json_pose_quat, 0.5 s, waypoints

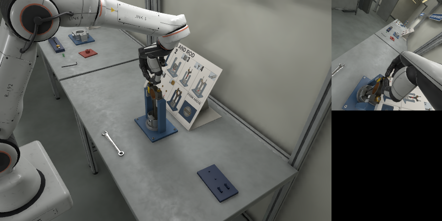R 642 113 218, 1 0 -100, 12 99 0, 0, tips 24 51 155, 27 79 157, 9 63 107, -14 58 95, -31 56 85. Base. Camera 127 -633 778, 49 62 -62, 78 -62 0
{"arm": {"position": [0.642, 0.113, 0.218], "rotation": [0.005, 0.058, 0.998, 0.000], "gripper": 0.000, "thumb": [0.024, 0.051, 0.155], "index": [0.027, 0.079, 0.157], "middle": [0.009, 0.063, 0.107], "ring": [-0.014, 0.058, 0.095], "little": [-0.031, 0.056, 0.085]}, "base": [0.000, 0.000, 0.000]}

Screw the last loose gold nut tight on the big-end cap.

{"arm": {"gripper": 0.004, "thumb": [0.018, 0.048, 0.154], "index": [0.032, 0.083, 0.157], "little": [-0.030, 0.056, 0.084]}}
